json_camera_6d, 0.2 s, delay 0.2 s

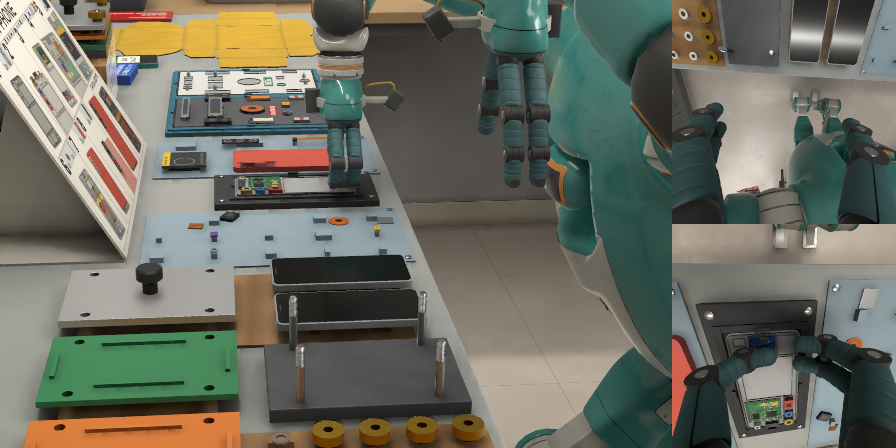R 6 -49 1492, 0 96 26, 14 26 -96, 15, tips 0 -16 127, 12 17 129, -12 16 129. L 159 -75 1050, -1 92 38, -11 -38 92, 126, tips 0 75 145, 12 -74 147, -12 -74 147. Base. Camera 526, 1 -93 -38
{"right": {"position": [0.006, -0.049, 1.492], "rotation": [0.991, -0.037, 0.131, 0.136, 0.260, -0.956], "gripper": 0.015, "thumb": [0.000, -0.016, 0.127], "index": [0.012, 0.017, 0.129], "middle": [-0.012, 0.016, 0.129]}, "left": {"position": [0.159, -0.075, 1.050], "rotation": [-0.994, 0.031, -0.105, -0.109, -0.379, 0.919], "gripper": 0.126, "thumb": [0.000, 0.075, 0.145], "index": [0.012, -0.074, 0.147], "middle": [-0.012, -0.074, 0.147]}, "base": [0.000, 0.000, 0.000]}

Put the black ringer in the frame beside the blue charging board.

{"right": {"position": [-0.013, -0.062, 1.473], "rotation": [0.962, -0.092, 0.255, 0.271, 0.254, -0.929], "gripper": 0.018, "thumb": [0.000, -0.019, 0.130], "index": [0.012, 0.017, 0.131], "middle": [-0.012, 0.018, 0.131]}, "left": {"position": [0.159, -0.076, 1.050], "rotation": [-0.994, 0.030, -0.105, -0.109, -0.379, 0.919], "gripper": 0.126, "thumb": [0.000, 0.075, 0.145], "index": [0.012, -0.074, 0.147], "middle": [-0.012, -0.074, 0.147]}, "base": [0.000, 0.000, 0.000]}
